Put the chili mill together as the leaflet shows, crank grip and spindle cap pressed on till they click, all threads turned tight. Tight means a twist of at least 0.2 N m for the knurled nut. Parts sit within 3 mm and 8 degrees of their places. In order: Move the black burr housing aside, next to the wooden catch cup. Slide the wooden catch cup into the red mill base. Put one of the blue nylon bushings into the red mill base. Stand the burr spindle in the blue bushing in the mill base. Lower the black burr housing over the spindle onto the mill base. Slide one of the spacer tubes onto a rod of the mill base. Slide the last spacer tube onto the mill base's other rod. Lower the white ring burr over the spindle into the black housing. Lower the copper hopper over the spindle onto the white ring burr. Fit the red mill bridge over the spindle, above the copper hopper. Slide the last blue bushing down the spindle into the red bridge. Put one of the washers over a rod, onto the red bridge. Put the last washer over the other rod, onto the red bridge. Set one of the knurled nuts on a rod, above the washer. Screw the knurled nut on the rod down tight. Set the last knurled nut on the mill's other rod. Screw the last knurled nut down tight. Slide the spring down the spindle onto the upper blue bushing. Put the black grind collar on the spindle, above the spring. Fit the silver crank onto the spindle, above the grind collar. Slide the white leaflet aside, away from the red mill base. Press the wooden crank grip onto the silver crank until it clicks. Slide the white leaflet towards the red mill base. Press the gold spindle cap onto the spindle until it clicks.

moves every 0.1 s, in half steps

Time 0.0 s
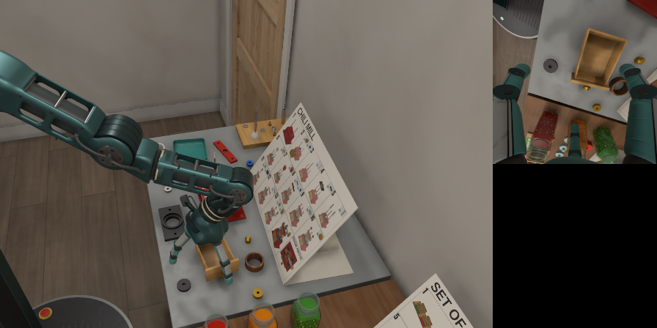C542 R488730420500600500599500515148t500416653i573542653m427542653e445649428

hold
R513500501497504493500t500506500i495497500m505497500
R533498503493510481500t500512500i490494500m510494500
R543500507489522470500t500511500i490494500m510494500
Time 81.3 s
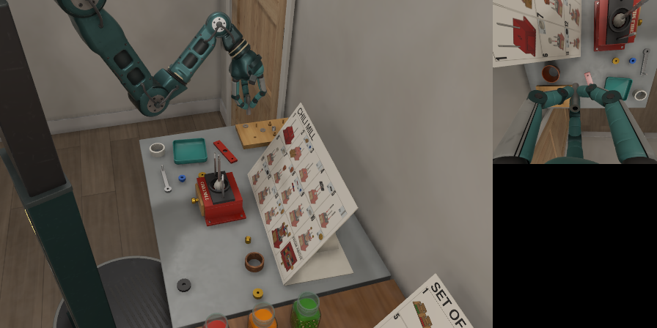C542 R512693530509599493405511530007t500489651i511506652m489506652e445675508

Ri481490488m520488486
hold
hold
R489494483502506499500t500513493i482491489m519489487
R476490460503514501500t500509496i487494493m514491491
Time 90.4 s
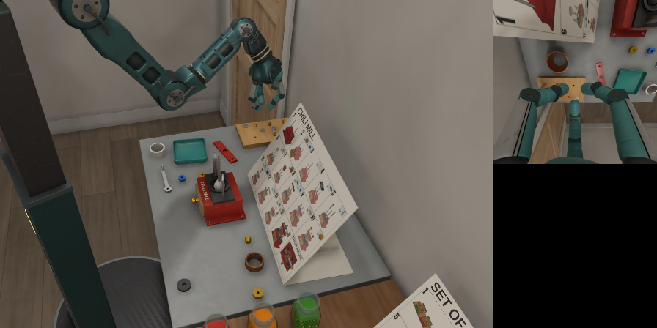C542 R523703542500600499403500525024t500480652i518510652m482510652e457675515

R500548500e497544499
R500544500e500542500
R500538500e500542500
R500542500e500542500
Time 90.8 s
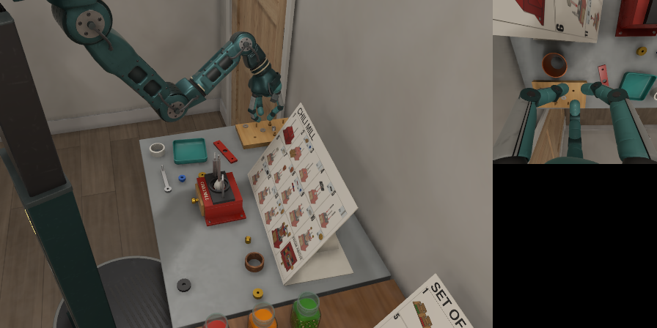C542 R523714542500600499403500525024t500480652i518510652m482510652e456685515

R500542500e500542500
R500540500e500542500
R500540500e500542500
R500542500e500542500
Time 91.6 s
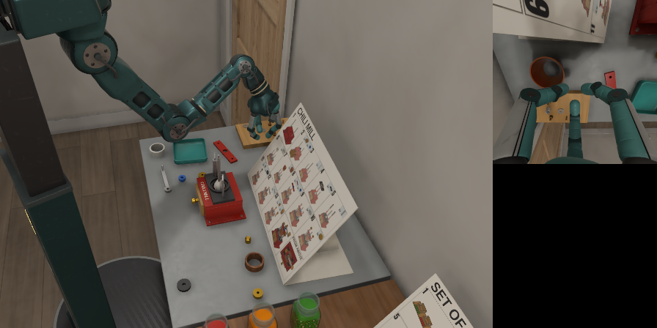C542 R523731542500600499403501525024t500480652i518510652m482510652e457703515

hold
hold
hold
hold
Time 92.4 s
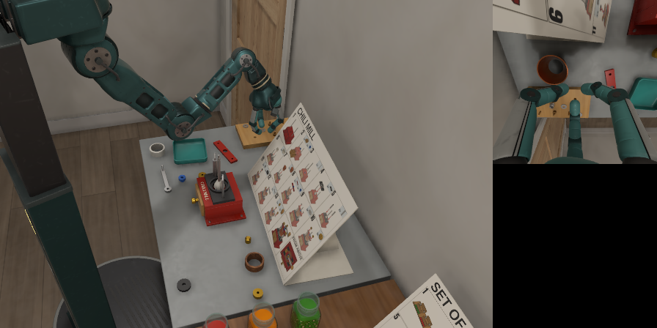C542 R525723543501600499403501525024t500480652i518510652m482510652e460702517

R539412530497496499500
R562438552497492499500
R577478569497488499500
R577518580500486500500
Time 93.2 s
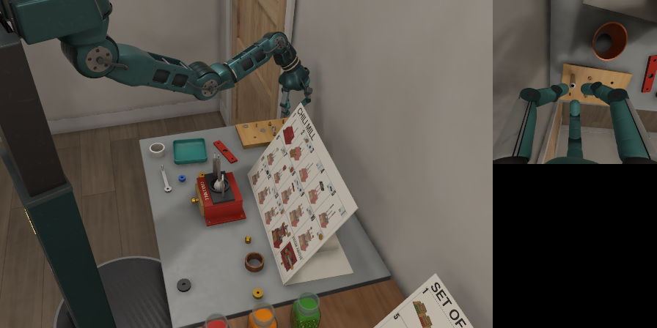C542 R548725568500600498400500510024t500479652i518510652m482510652e478677532

R505548519504496499500
R502530506
R500510500502500499500
R500502500
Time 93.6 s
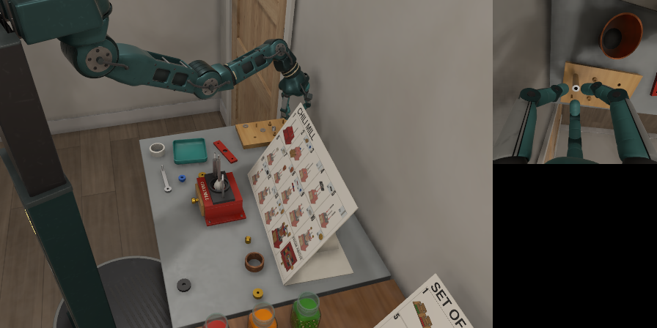C542 R549730570500600500400500509024t500479652i518510652m482510652e478676533

hold
hold
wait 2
R499516498t500499500i501501500m499500500
R497532499
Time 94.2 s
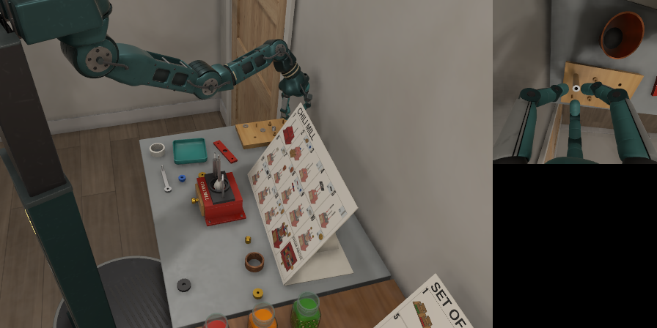C542 R549731570500600500400500509025t500479652i518510652m482510652e478677533

R497542499
R500542500
R500538500
R500528500
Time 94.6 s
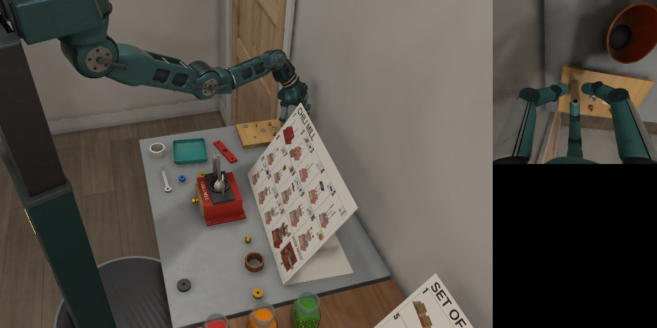C542 R548740570500600500400500509026t500479652i519511652m481511652e478677533

R500516500
hold
hold
hold
Rt500503500i498499500m502499500
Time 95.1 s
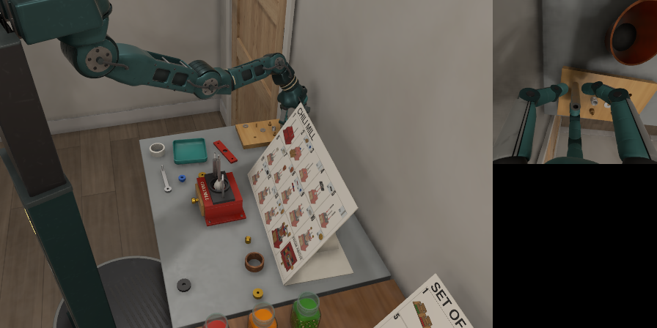C542 R548742570500600500400500509026t500479652i519511652m481511652e478676533

Rt500505500i496498500m504498500
Rm504498500
Rt500505500i496498500m504497500
Rt500505500i496498500m504497500
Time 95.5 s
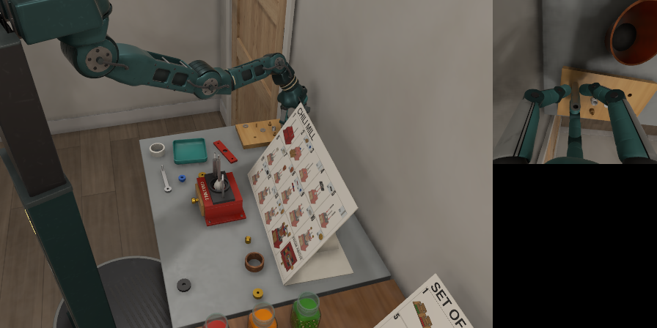C542 R548742570500600500400500509016t500485652i515508652m486508653e478676533

Rt500505500i496498500m504497500
Rt500505500i496497500m505497500
Rt500499500i500500499m505497500
Rt500506497i492495496m507496496
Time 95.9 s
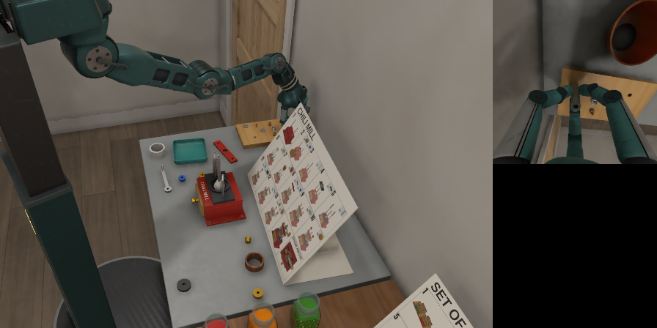C542 R548742570500600500400500509011t500487653i513508653m489506654e478676533

Rt500512494i485491491m514492491
R500498500t500513493i485491491m513492490
R500482500m513493492
R497466499m512493492
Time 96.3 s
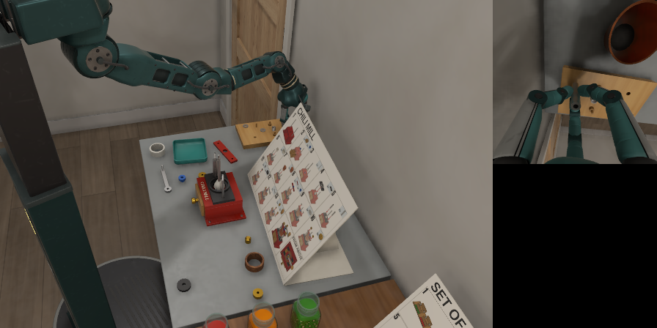C542 R549739570500600500400500509008t500488652i512507652m490506652e478677533

R488462490495504504500t500511494
R473466478488508509500
R456454467482508515500t500512494i485491491m513492492
R440444460482506520500t500513493i484490490m515491490
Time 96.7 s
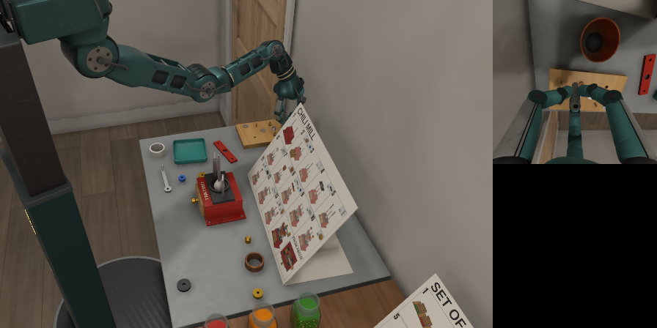C542 R541730564492599491401494514008t500488652i512507652m490506652e476679533

R425448460487496518500t500515492i482489488m517490489
R414464458495486515500t500516491i481488487m518490488
R410490448501488508500i481488487
R412512435504496499500i481488488
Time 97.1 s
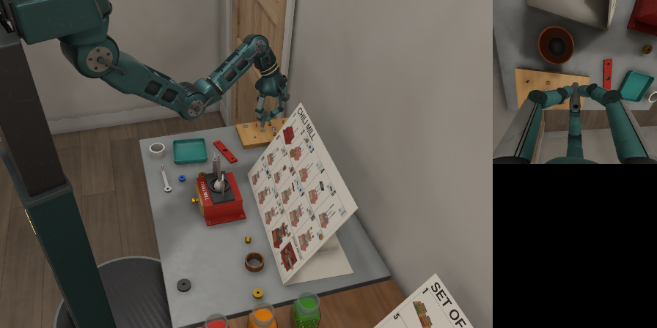C542 R523725554487598489401488508007t500489652i512507652m490506652e468691527

R420520419504508492500
R433514406504518488500
R452504400507524485500i481488487
R471496404507526485500i481488487
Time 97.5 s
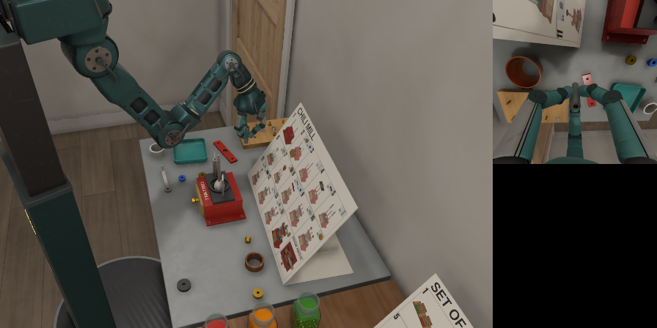C542 R511727535496600495402498521007t500489652i512507652m490506652e453707513

R493494424507520489500i481488487
R508496448505514492500i481487487
R512498474t500513493i484489490m514491491
Rt500511494i487491492m512493493
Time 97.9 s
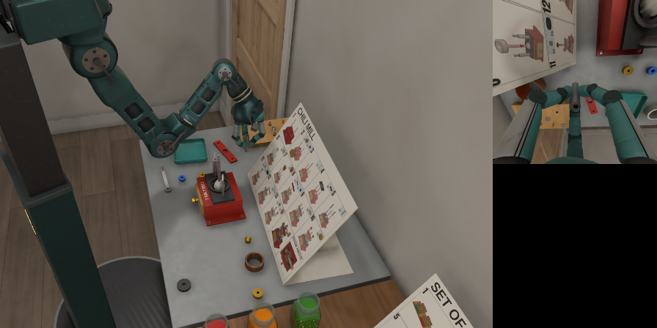C542 R512726525501600499404502529008t500488652i512507652m490506652e449710507

Ri487490492
Ri487490492
Ri487490492m512493493
R499492498i487490492e500492500
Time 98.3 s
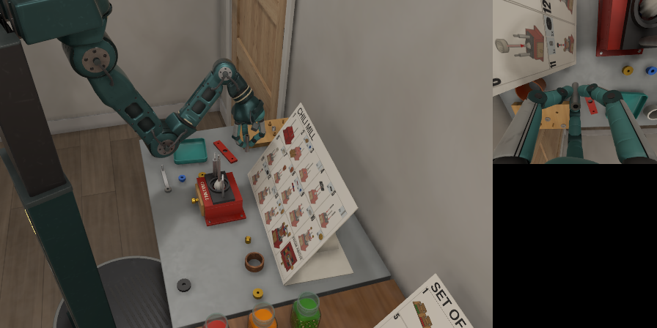C542 R512726525501600498404502529008t500488652i512507652m490506652e449710507

R500482500i487490492e500480500
R500468500i487490492e500466500
R500456500i487490492e503458501
R500446500i487490492e506454504
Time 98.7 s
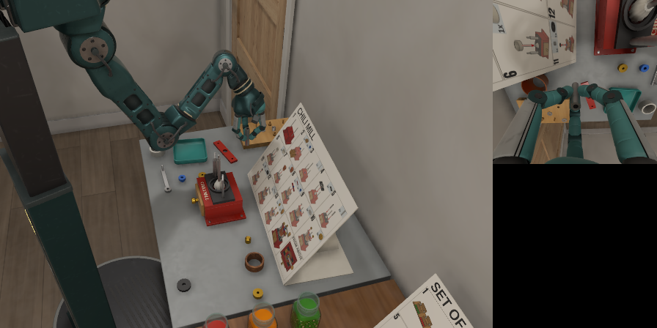C542 R512718525501600498404502529008t500488652i512507652m490506652e449704507

R500448500i487490492e505456502
R500456500i487490492e503458501
R500460500i488490492e500460500
R500458500i488490492e500458500
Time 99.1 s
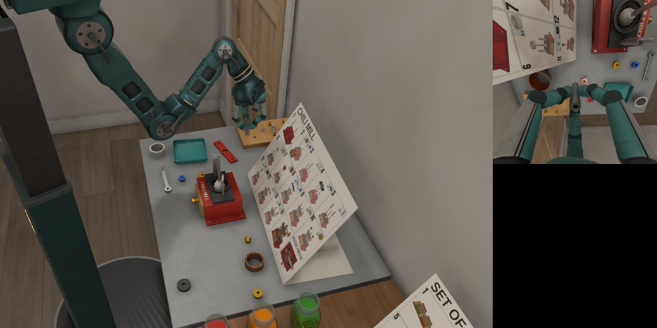C542 R512708525501600498404502529008t500488652i512507652m490506652e450694507

R500458500i488489492e500458500
R500460500i488489492e500458500
R500462500i488489492e500460500
R500460500i488489492e500460500
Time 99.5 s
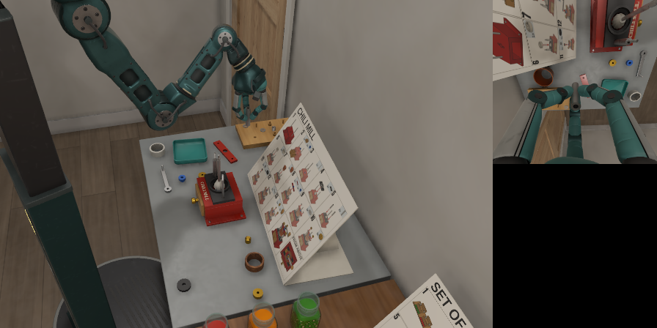C542 R512699525501600498404502529008t500488652i512507652m490506652e450685507

R500460500i488489492e500460500
R500458500t501511494i488489492m511493493e500458500
R500462500t501511494i488489492m511493493e499458498
R500470500t501511494i488489492m511493493e494460496
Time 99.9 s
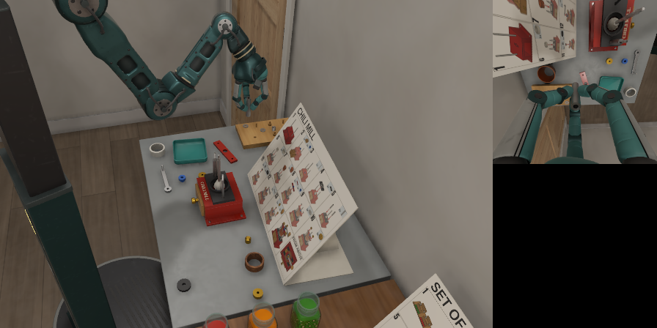C542 R512691525501600498404502529008t500488652i512507652m490506652e450677507

R500482500t501511494i488489492m511493493e494474496
Rt501511494i488489492m511493493
Rt501511494i488489492m511493493
Rt501511494i488489492m511493493
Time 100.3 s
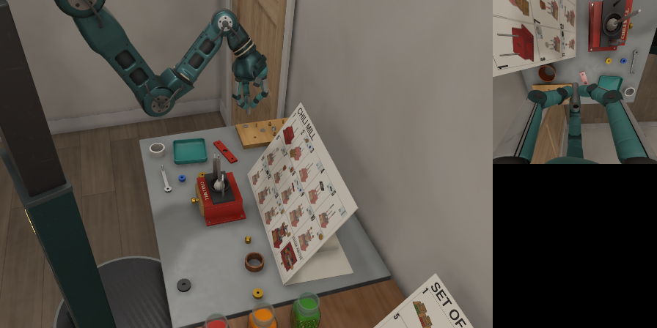C542 R512689525501600498404502529008t500488652i512507652m490506652e449673507

R500498500i488489492m511493493
Ri488489492m511493493
R498496488500504500500t501512494i488489492m511493493
R497488463500514500500t501512494i488489492m511493493
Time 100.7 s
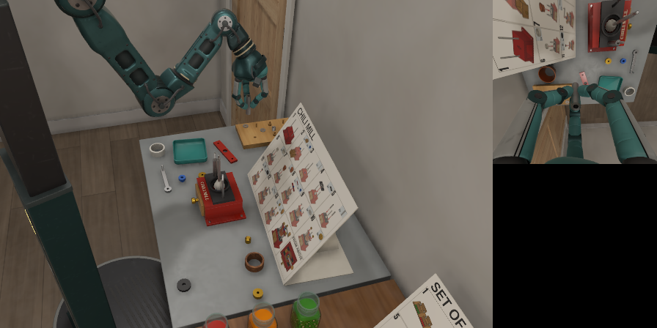C542 R512689524501600498405502531008t500488652i512507652m490506652e449673506

R494488432501524502500t501512494i488488492m511493493
R488498404501532502500t501512494i488488492m511493493
R478510389501538502500t501512494i488488492m511493493
R467516384500540500500t501512494i487488491m512492493
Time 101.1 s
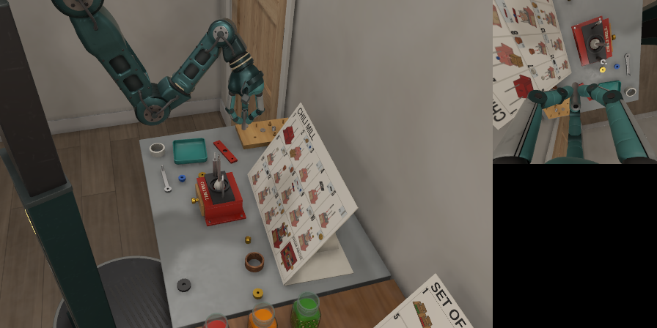C542 R508689503500600499416500554008t500488652i512507652m490506652e447675500

R460522387500542500500t501512494i487488491
R452526394500542500500t501514493i485486490m514491491
R450534406500540500500t501515492i483485488m516490489
R455546425500532500500t501516491i483485487m517489488
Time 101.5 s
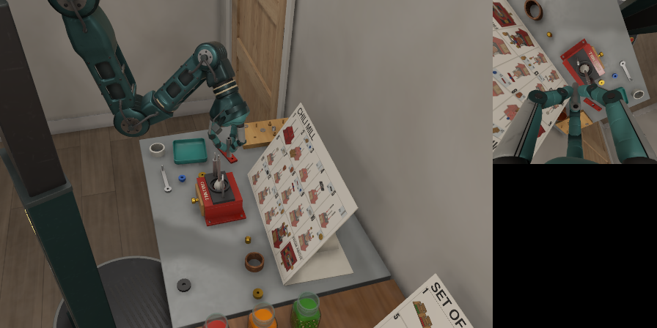C542 R498696481500600501435500576007t500489652i512507652m490506652e437679491

R467552451498522501500t501516491i483485487
R483546478498510501500t501516491i483485487m516489489
R496532495t501516491i483485487m516489489
R500516500t501514492i485486489m514491491
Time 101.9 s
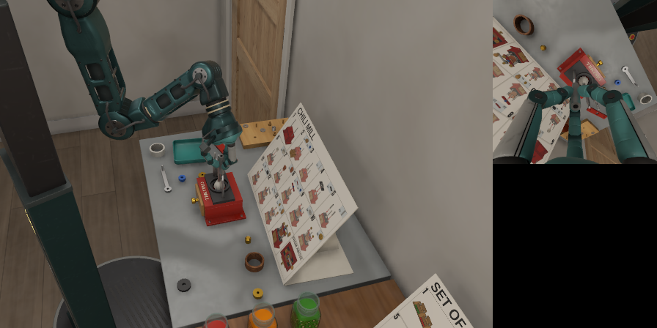C542 R495705476500600500441499581007t500489652i512507652m490506652e428680490

Rt501512494i488488492m510493494
Rt501512494i488488492m510493494
Rt501512494i488488492m510493494
Rt501512494i488488492m510493494
R500500500500502500500t501512494i488488491m510493494
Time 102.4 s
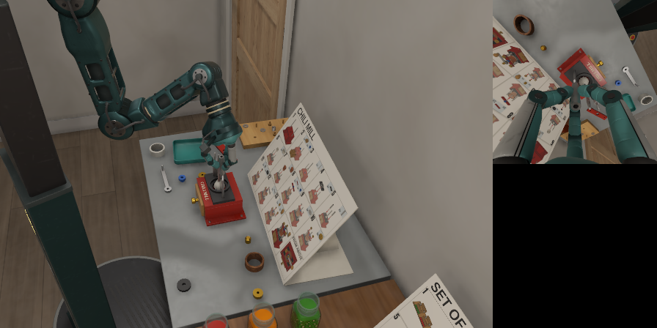C542 R495705476500600500441500581008t500489652i512507652m490506652e428680490

Rt501512494i488488491m510493494
Rt501512494i488488491m510493494
Rt501512494i488488492m510493494
Rt501512494i488488492m510493494
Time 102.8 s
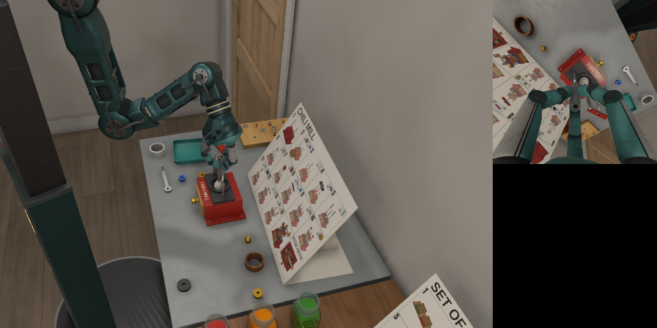C542 R495705476500600500441500581008t500488652i512507652m490506652e428680490

R501500502t501512493i488488491m510493494
R501502504498500501500t501512493i488488491m510493494
R503504503496500501500t501512493i488487491m510493494
R503506501496500501500t501512494i488487491m510493494
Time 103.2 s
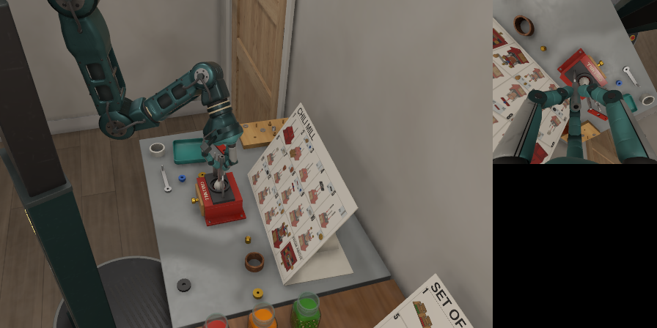C542 R495706477499600498442501581008t500489652i512507652m490506652e428680490

R500506500t501512494i488487491m510493494
R500508500t501512494i488487491m510493494
R500508500t501512493i488487491m510493494
Rt501512493i488487491m510493494
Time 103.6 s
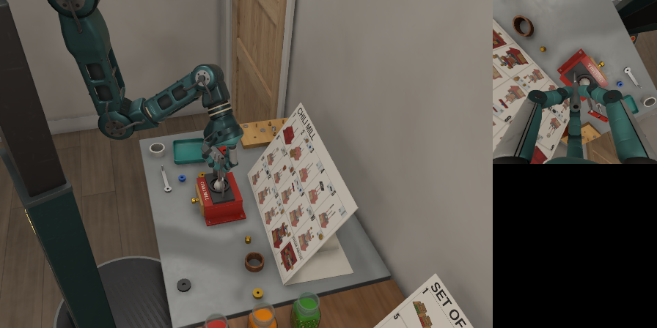C542 R495707477499600498441501581008t500489652i512507652m490506652e427680490

Rt501512493i488487491m510494494
Rt501512494i488487491
Rt501512494i488487491
Rt501512494i488487491
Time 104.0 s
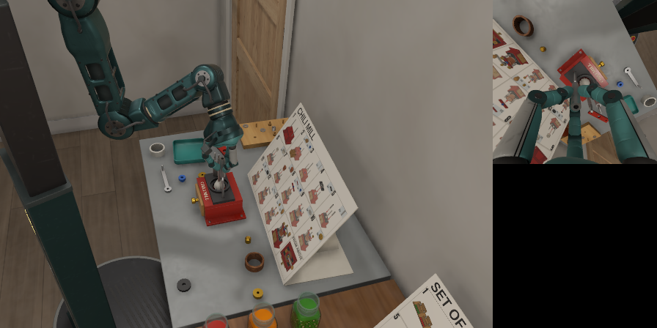C542 R495707477499600498441501581008t500489652i512507652m490506652e427680490

Rt501512494i488487491
Rt501512494i488487491
Rt501512493i488487491
Rt501512493i488487491
Rt501512493i488487491
R500512500t501512494i488487491
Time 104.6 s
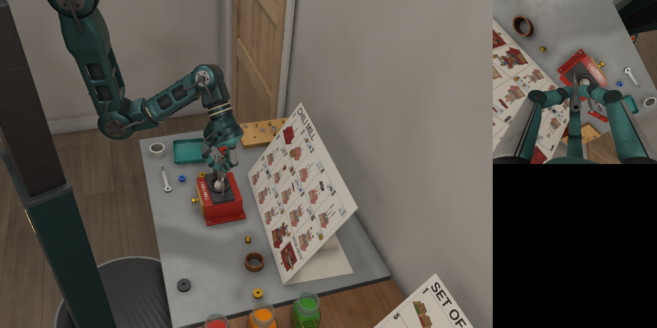C542 R495707477499600498441501581008t500489651i512507652m490506652e427680490

R500534500t501512494i488487491
R498554501t501512494i487487491m510494494
R500560500t501513494i487486491m511493494
R500560500503500501500t501514492i485485489m513492492
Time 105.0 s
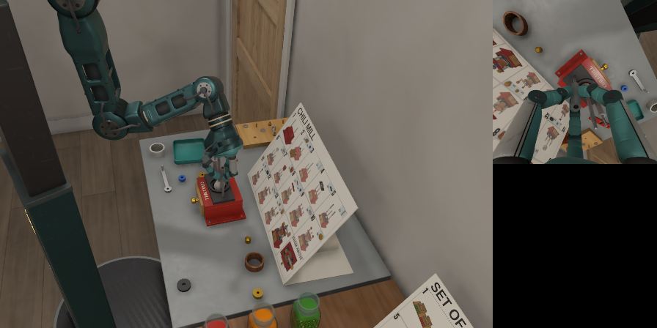C542 R495717477498600498442501581008t500489652i512507652m490506652e423681490

R500556500t501516491i483484487m515490490
R498546501t501516491i482484487m516490490
R498532501t501516491i482484487
R498518501t501516491i482483487
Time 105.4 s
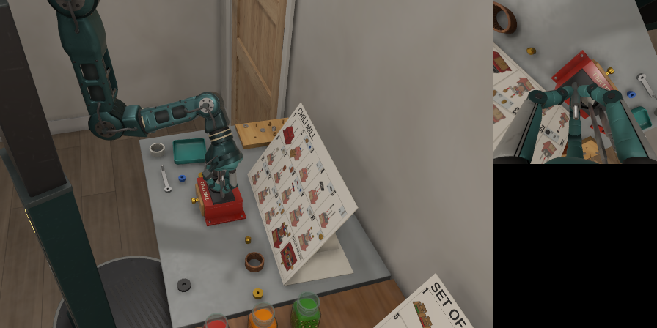C542 R495727477498600499442499581007t500489652i512507652m490506652e421681490

Rt501515492i482483487
Rt501513493i484485489m513492492
Rt501511494i488487491m509494494
Rt501512494i488487491m509494495
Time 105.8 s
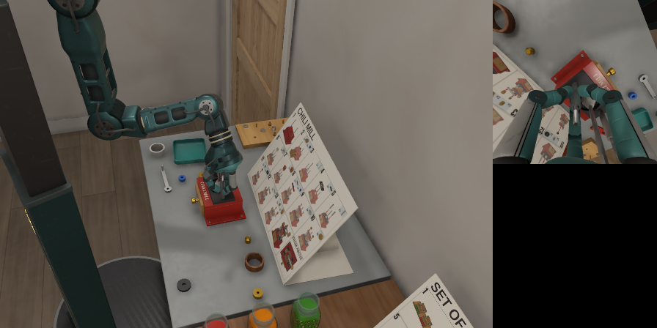C542 R495728477498600499442500581008t500489652i512507652m490506652e421681490

Rt501507496i493492495m505497497
Rt500501500i499499500m501499500
Rt500499500i501500500m499500500
Rt500499500i501501500
Rt500499499i501501499m499501499
Rt500498499i502501499m498501499
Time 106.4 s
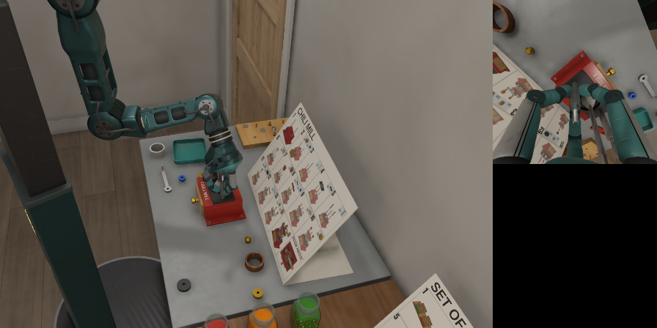C542 R495728477498600499442500581012t500486652i514508652m488507652e421681490

Rt500491500i507504500m492504500
Rt500486500i511506501m488507501
Rt500483501i515508501m485509501
Rt500483500i516509500m484509500
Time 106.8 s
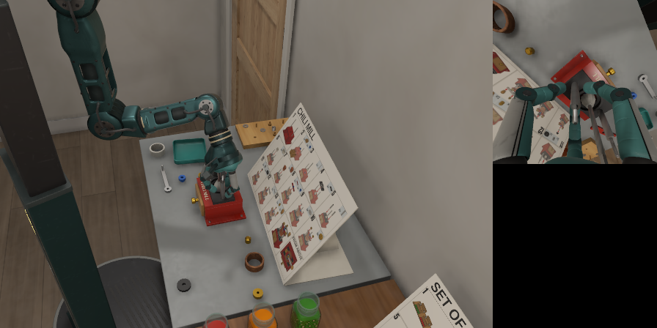C542 R495728477498600499442500581038t500472652i524514653m478513652e421681490

Ri510506500
Rm493504500
hold
hold
hold
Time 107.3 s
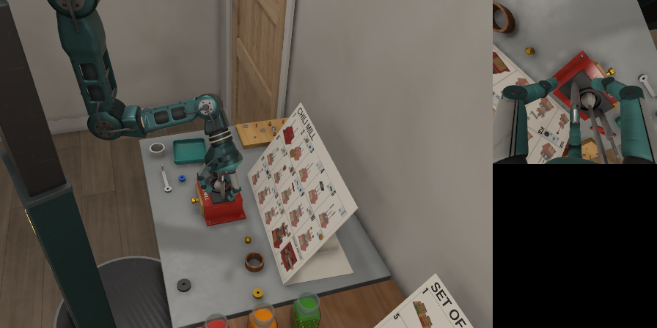C542 R495728477498600499442500581061t500461652i533519653m466520652e421681490

hold
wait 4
R500486500
R500460500
R502436499
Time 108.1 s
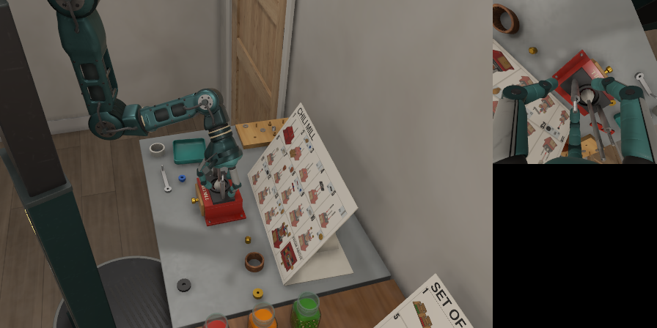C542 R495722477498600499442500581061t500461652i534519653m466520652e421681490

R500426500
R501422508500498500500
R503422526501494502500
R500436556501490504500
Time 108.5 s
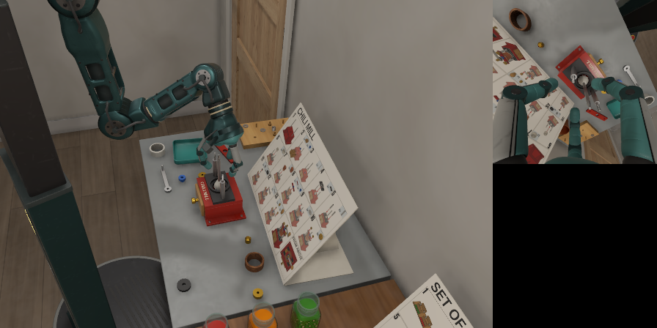C542 R496706481498600499439500579061t500461652i534519653m466520652e427680490

R493464590503486503500
R483492613505480502500
R472510619505478502500
R460522615506480504500
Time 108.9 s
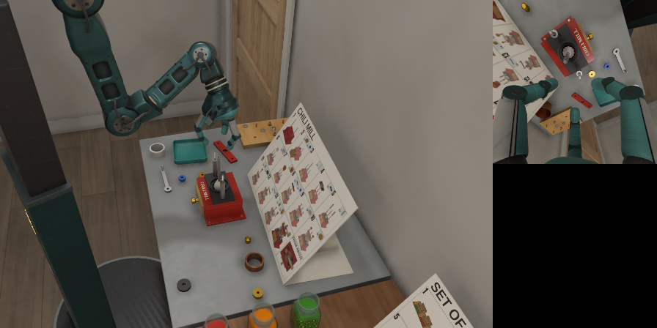C542 R491704504497600501429497570061t500461652i534519653m466520652e428680493

R450528611506480504500
R441532605505478502500
R432536598503478503500
R425538590503478501500
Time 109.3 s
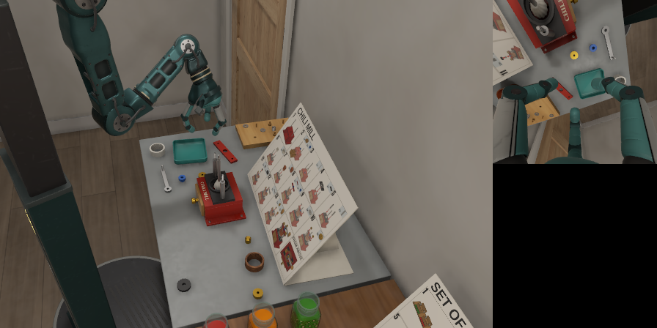C542 R478711526495600502419495558061t500461652i534519653m466520652e424680494

R416542583503476501500
R408546573500474500500
R401550561500474500500
R399556549501474497500
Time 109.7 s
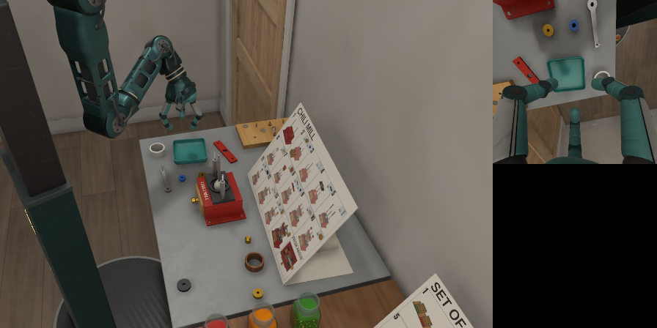C542 R457721541496600500409496541061t500461652i534519653m466520652e419681490

R398562536500474496500
R406570522500476496500
R419580511501478497500
R443580502502484499500
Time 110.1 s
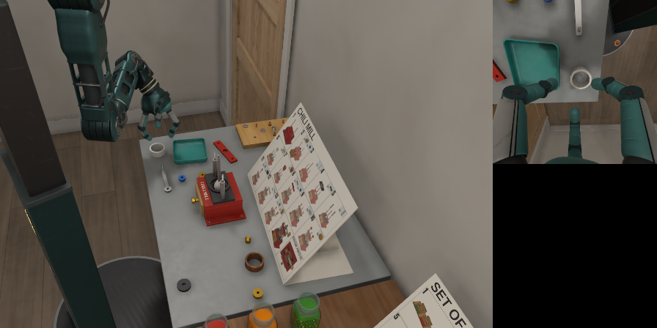C542 R439736545500600499403500525061t500461652i534519653m466520652e418680485

R469568497
R488546496503498501500
R497522499
hold
